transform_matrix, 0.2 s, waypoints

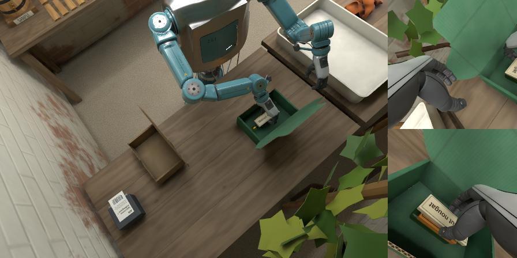R 532 44 844, -2 -1 -100, 99 16 -2, 39, tips 15 17 125, 21 72 126, 5 72 125. L 529 241 992, -5 -2 -100, -99 10 4, 45, tips 15 -16 125, 21 -76 125, 4 -76 125. Base. Camera 837 -388 1927, -37 7 -93, 46 88 -11
right matrix: -0.164 0.986 -0.019 0.532 0.986 0.164 -0.008 0.044 -0.004 -0.020 -1.000 0.844; gripper: 0.039; thumb: 0.015 0.017 0.125; index: 0.021 0.072 0.126; middle: 0.005 0.072 0.125
left matrix: -0.101 -0.994 -0.046 0.529 -0.995 0.102 -0.024 0.241 0.028 0.044 -0.999 0.992; gripper: 0.045; thumb: 0.015 -0.016 0.125; index: 0.021 -0.076 0.125; middle: 0.004 -0.076 0.125
base: 0.000 0.000 0.000

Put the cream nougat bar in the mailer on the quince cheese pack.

right matrix: -0.164 0.986 -0.018 0.532 0.986 0.164 -0.007 0.045 -0.004 -0.019 -1.000 0.850; gripper: 0.043; thumb: 0.015 0.015 0.125; index: 0.021 0.074 0.125; middle: 0.005 0.074 0.125
left matrix: -0.065 -0.996 -0.065 0.548 -0.997 0.068 -0.044 0.239 0.048 0.062 -0.997 1.026; gripper: 0.039; thumb: 0.015 -0.019 0.125; index: 0.021 -0.073 0.125; middle: 0.004 -0.073 0.125
